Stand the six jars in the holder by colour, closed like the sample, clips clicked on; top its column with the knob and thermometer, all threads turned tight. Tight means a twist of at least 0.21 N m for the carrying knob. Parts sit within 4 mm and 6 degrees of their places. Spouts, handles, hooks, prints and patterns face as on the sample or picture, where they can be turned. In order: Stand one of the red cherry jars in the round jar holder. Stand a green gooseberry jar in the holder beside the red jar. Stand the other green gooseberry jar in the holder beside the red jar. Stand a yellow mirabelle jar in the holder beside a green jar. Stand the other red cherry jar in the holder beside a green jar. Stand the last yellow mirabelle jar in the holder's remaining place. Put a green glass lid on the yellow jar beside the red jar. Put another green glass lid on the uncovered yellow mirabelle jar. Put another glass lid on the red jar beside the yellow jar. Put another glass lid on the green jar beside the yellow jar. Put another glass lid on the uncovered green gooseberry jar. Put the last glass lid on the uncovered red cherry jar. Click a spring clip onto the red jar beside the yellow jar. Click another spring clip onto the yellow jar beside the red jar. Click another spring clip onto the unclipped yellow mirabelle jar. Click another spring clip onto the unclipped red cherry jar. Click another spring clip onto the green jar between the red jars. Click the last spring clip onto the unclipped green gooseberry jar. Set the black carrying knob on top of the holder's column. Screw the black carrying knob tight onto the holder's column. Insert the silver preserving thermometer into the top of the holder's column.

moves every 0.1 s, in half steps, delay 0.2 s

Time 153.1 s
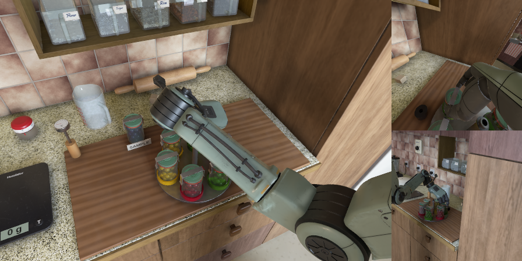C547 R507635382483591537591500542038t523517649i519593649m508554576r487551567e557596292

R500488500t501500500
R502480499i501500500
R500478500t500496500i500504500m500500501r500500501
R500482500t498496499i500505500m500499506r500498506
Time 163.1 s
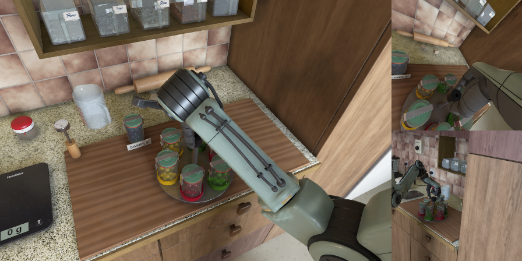C547 R503624362501600500531500595020t520529648i520583650m508554576r487552568e561599286

R500500500500424503500i500502500m500498509r500499506
R500502500498428501500m500500508r500499506
R501500502501430502500m500501505r500498505
R501498502501432502500m500500503r500498504
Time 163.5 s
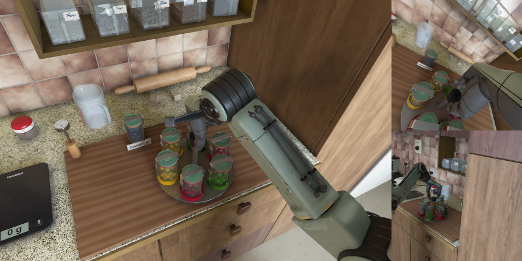C547 R504624361501600499473501596025t520526648i520588650m508551585r487550574e573601281

R503500500500432500500m500501502r500499503
R501500502498432501500
R501500502498432501500
R501500502498430501500
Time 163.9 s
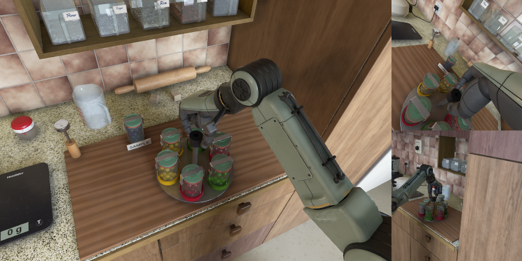C547 R504624361501600500428500570025t520526648i520587650m508552589r487548579e576602281

R500500500498430501500
R500500500500426500500
R501500502500418500500
R500500503497414500500
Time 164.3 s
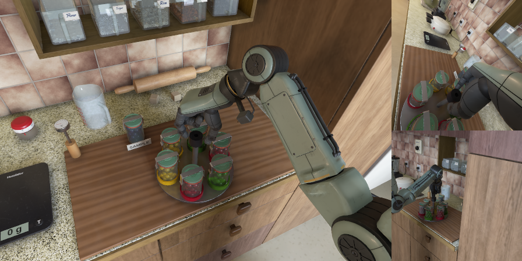C547 R504624362500600500403500523025t520526648i520587650m508553589r487548580e574600288

R500500503499410498500
R498500501499420498500
R497498500497454500500
hold
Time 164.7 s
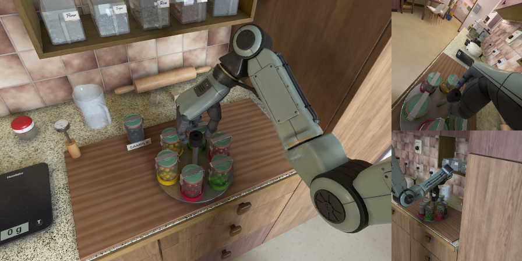C547 R504624362500600501409500459025t520526648i520587650m508553589r487548580e567595304

hold
hold
R502502499500504500500t500501500i500498500
R500502500500508500500t500504500i500495500
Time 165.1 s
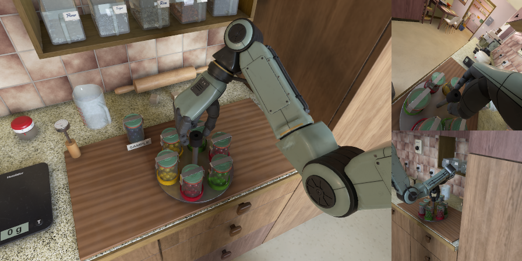C547 R504624362500600500415500448025t520526648i520587650m508553589r487548580e564593309

R500502500499514498500
R500500500500524500500t499504500i500495500
R502500499502550499500t499503500i500495500
R503500500502578499500t499503500i500495500
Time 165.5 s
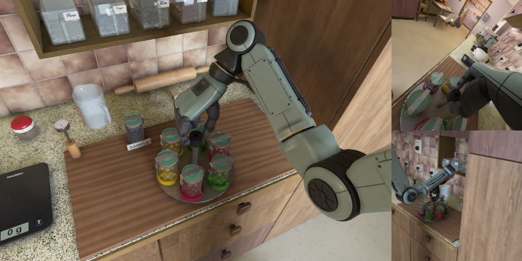C547 R504625362500600500410500455020t520529648i520583650m508553589r487548580e565593308

R502500499500586500500t500503500i500499500
R502500499501584502500t501501500i501496499
R502500499501580502500t501505499i501491498m500500498r500500498
R500500500503576500500t502510498i502486497m500500496r500500496
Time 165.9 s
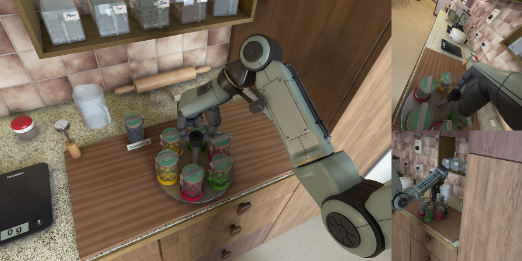C547 R504624362501600499400501509017t518531649i520582651m508553589r487548580e571598296

R500500500502572499500t502511497i502485496
R502500499502570499500t502512497m500500496r500500496
R502500499500568500500m500500496r500500497
R502498499500568500500m500500496r500500497
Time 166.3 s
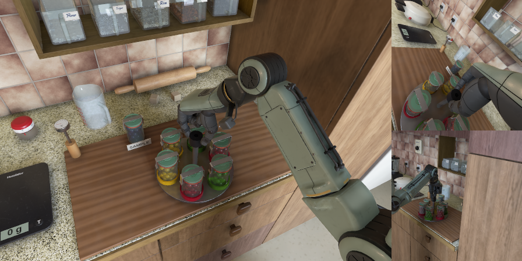C547 R504625362500600499421501562016t519532648i521580650m508553585r487548576e575601284

R502500499502568499500m500500496r500501497
R500500497502568499500
R500498497502568499500m500500497r500501497
R499500498499572498500m500500497r500501497
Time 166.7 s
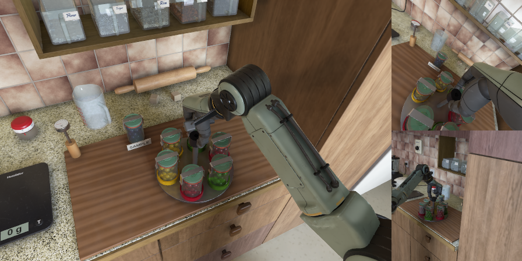C547 R504625362500600500462500593015t519532648i521580650m508553580r487549572e575602280

R500500500499576498500
R500498500499580498500m500501498r500501498
R500500500499584498500
R500500500500576497500
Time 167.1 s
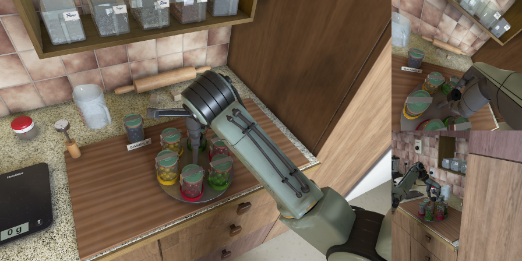C547 R504625362499600500517500599016t520532648i521580650m508553577r487550568e568600282

R500498500500544497500
hold
hold
R500498500500496500500i501488497r500501500
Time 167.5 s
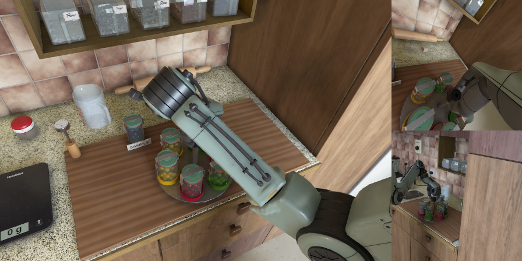C547 R504625362500600500557500582016t519532648i521580650m508554576r487551567e557597289

R500498500500492500500t500505499i500494499
R500498500500486500500t499500500i501500500r500499500
R500498500500478500500t500499500i501500500r500499500
R500500497498452501500i501501500
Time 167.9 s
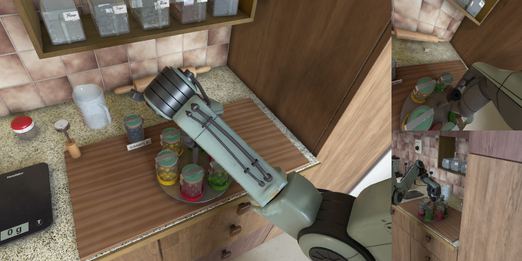C547 R504625362500600500554500584017t520531648i520580650m508554576r487552567e557597288

R500500497498428501500t500499500i500501500
R502500499501420502500t500498500i500501500
R502500499501422502500t499495500i499503499
R502500499501424502500
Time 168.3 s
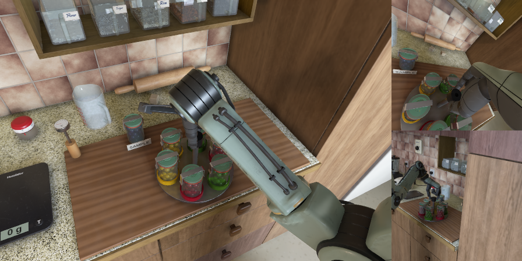C547 R504624362501600499516501599020t520530648i521583650m508554576r487551567e565600284

R500500500501428502500t500498500
R500502500501432502500i500501500m500499506r500499505
R500500500498432501500m500500507r500499506
R503500500498432501500m500500507r500499507
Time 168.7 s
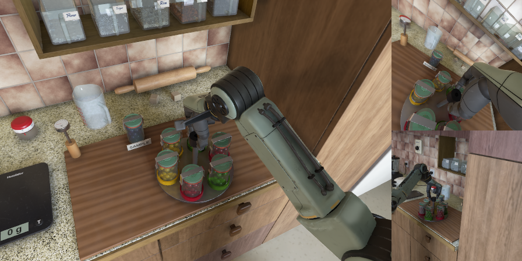C547 R504624362501600500460500592025t519526648i520586649m508554576r487551568e574602280

R501500502500432500500m500500507r500499507
R501502502500432500500m500499506
R501500502498430501500i499501500r500500504
R500500500498428501500r500500502
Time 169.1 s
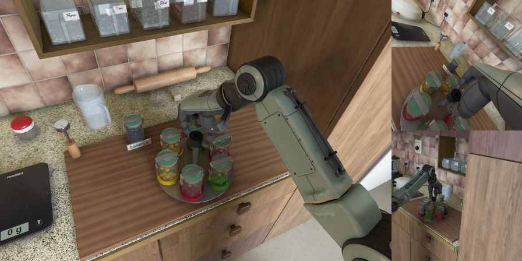C547 R504625361501600500420501560025t519526648i520586650m508553586r487549577e576601282

R500500500500426500500m499500501
R501500502499420498500
R500500503497414500500m500500501
R498500501497410500500
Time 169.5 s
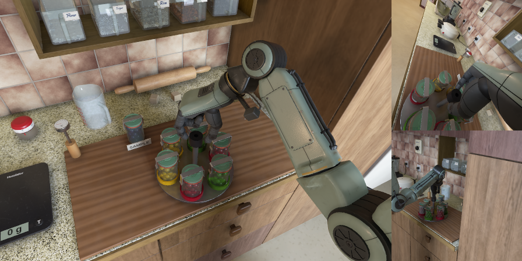C547 R504625361500600501400500508025t519526648i519587650m508552589r487549580e573600291

R498500501499420498500
R498500501499454498500
hold
hold
